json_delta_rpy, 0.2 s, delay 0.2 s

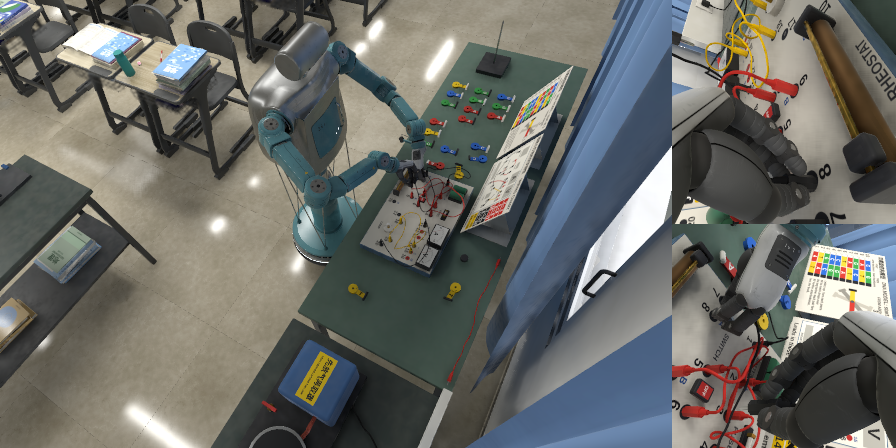R 528 -36 188, 44 -12 -89, 26 97 0, 5, tips 15 36 124, 24 56 125, 6 57 125. L 526 106 62, 36 5 -93, -26 96 -5, 7, tips 14 -36 124, 24 -56 125, 6 -60 126. Base. Camera 940 -1047 1607, -35 41 -84, 86 49 -12

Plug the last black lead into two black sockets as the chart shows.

{"right": {"position": {"x": -8.6, "y": -29.5, "z": -20.3}, "rotation": {"roll": 0.6, "pitch": 2.0, "yaw": 0.0}, "grip": 0.00}, "left": {"position": {"x": -3.6, "y": -0.7, "z": 10.6}, "grip": 0.20, "thumb": {"thumb_x": 0.5, "thumb_y": 1.8, "thumb_z": 0.0}, "index": {"index_x": 0.1, "index_y": -2.8, "index_z": 0.0}, "middle": {"middle_x": 0.0, "middle_y": -1.6, "middle_z": -0.5}}}
